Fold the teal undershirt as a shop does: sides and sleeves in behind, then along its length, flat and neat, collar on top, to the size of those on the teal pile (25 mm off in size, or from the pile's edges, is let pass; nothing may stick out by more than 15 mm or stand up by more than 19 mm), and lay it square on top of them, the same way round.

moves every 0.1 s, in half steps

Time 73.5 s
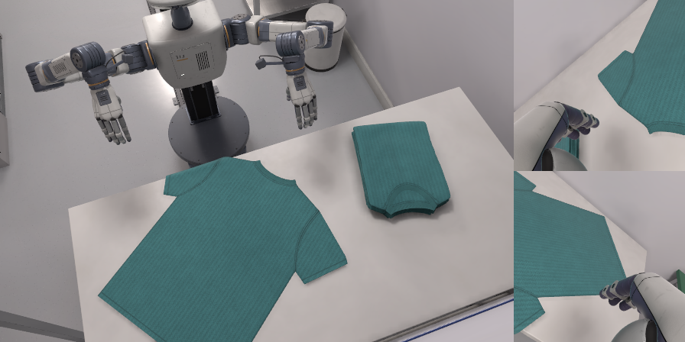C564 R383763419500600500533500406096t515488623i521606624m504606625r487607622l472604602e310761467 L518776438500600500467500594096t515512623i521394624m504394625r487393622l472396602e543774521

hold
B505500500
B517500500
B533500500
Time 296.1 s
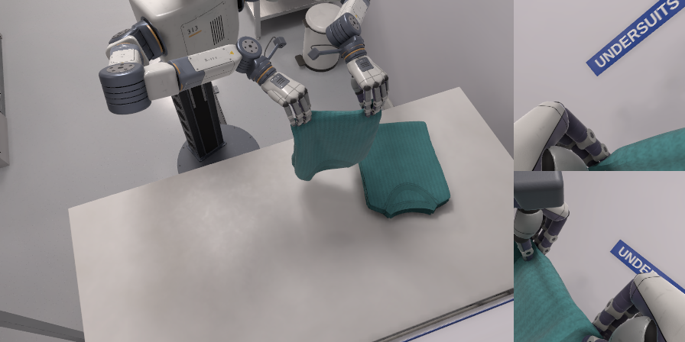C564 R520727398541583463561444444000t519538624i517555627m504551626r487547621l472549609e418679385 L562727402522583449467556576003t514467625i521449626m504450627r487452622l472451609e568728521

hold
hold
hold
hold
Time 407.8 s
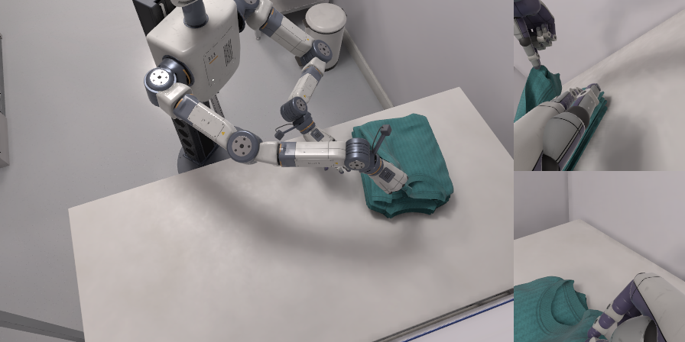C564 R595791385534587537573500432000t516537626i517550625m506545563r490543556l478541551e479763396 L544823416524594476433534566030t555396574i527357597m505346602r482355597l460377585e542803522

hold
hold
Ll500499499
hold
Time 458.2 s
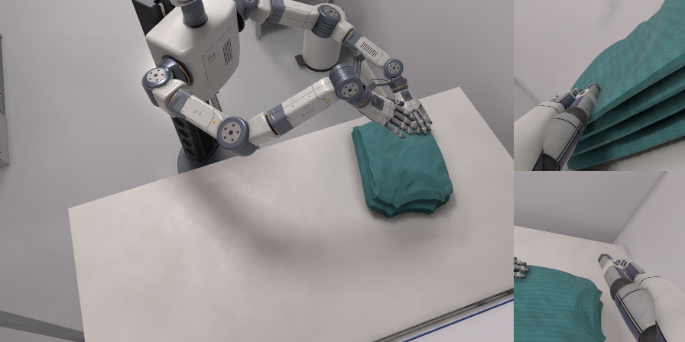C564 R575754413508599512596495473030t556604574i527643596m504654602r482645597l460623585e476743393 L627837462517588456468547582029t555396574i527356597m504347602r482356597l460379588e552789552

Ll500498497
Lr501500500
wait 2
Li498510509
hold
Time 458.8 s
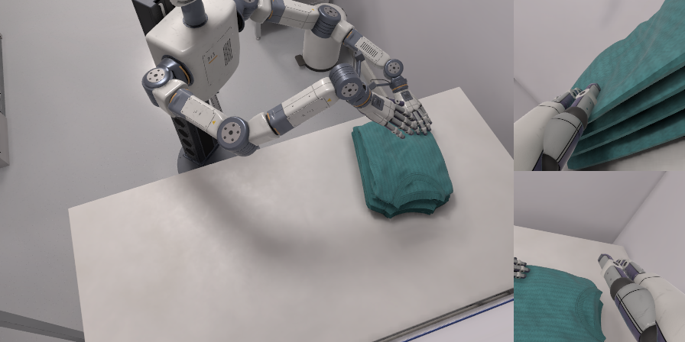C564 R575754413508599512596495473030t556604574i527643596m504654602r482645597l460623585e476743393 L627837462517588456468547582029t555396574i527357597m504347602r483355597l461380588e552789552

hold
hold
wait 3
L503506505507500504500i499509510
L501494504
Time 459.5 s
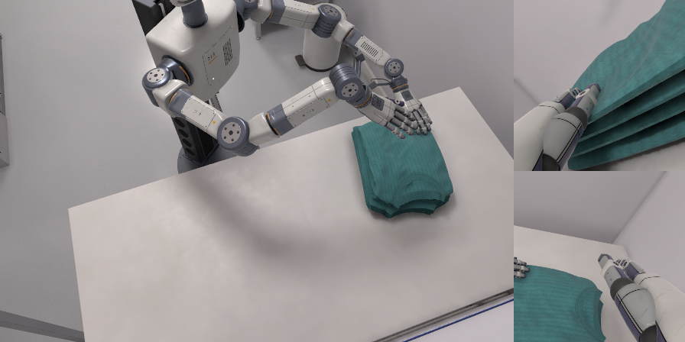C564 R575754413508599512596495473030t556604574i527643596m504654602r482645597l460623585e476743393 L627836462516589457468546583029t555396575i527358598m504347602r483355597l461380588e552788553

L501480504510500502500m500501501
L501468504512500503500
L501458494512498503500i499505505m500499499
L499458479512496503500i499502502
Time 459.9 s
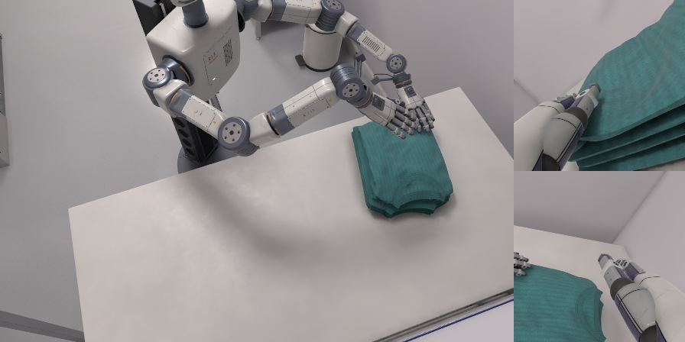C564 R575754413508599512596496473030t556604574i527643596m504654602r482645597l460623585e476743393 L627829461515592463466540585025t555396575i526365606m504347603r483355597l461380588e554782554

L498464454511496505500i500497496m500499499e519450463
L500472438509496504500i501493492
L503484435506496501500i501494494
L502500441502496500500i501495495
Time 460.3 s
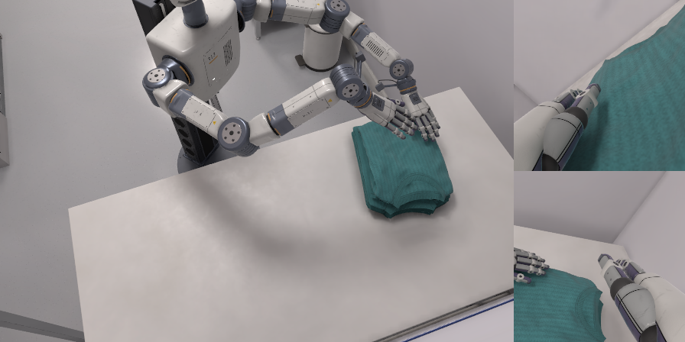C564 R575754412508599512596496473030t556604574i527643596m504654602r482645597l460623585e476743393 L627824449513594469463534586029t555396575i526358599m504347602r483355597l461380588e557774545

L502510449500496500500
L500514457500496500500
L500514465499496498500
L502512476
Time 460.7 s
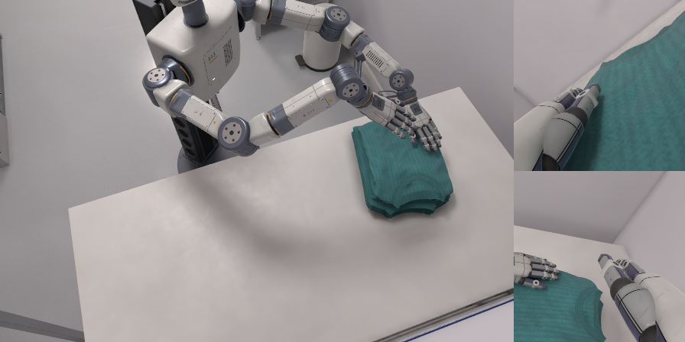C564 R575754413508599512596496473030t556604574i527643596m504654602r482645597l460623585e476743393 L628827440515594469461535585030t555396575i527357597m504347602r483355597l461380588e557775534

L501508488
hold
hold
hold
L500502500
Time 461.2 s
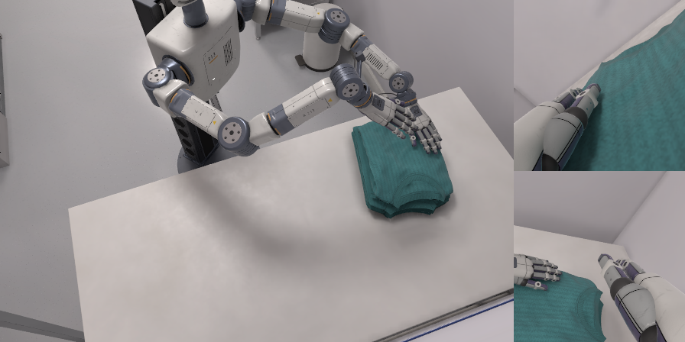C564 R575754413508599512596496473030t556604574i527643596m504654602r482645597l460623585e476743393 L628828439515594469461535585030t555396575i527357597m504347602r483355597l461380588e556776533

L502508500
L502512500
L500512500
L498510500
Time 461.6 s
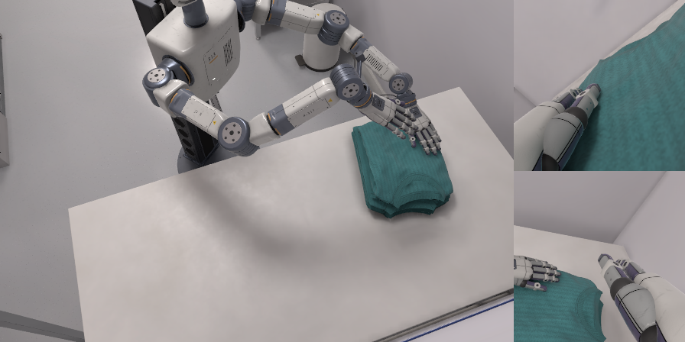C564 R575754413508599512596496473030t556604574i527643596m504654602r482645597l460623585e476743393 L628829440515594468460535585030t555396575i527357597m504347602r483355597l461380588e556777532

L500512500
L500512500
L500512500
L500512500
